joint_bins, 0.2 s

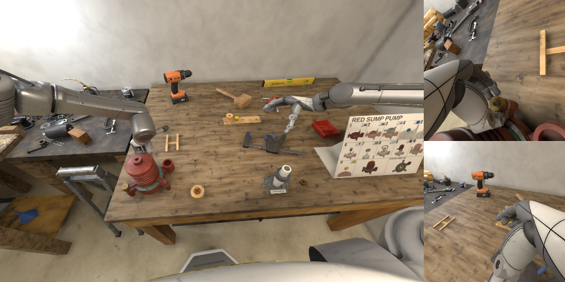R joints 71 94 -86 118 121 -19 17, 577 -333 264, -10 61 -79, 98 17 1, 104, tips 8 -18 128, 25 121 130, 6 121 130, -12 122 126. L joints 88 47 -111 92 -110 67 -71, 595 230 85, -24 0 -97, -74 -65 19, 33, tips 15 -27 134, 26 -77 135, 7 -76 135, -11 -46 66. Torso joints 892. Base. Camera 134 -13 688, 65 -9 -76, -14 -99 0

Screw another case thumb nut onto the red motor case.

128 128 128 128 128 128 128 255 128 128 128 128 128 128 128 128 128 128 128 128 128 128 128 128 128 128 128 78 128 128 128 128 130 128 128 130 128 128 129 129 128 128 128 128
